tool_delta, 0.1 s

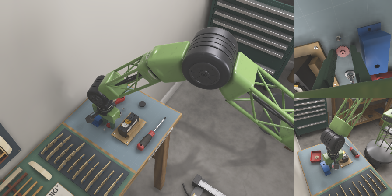R -174 1025 649, 0 100 0, -82 0 58, 31. Base. Camera 1886, -1 79 62, 100 1 0

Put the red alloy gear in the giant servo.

R500500500500500500469 B500500500
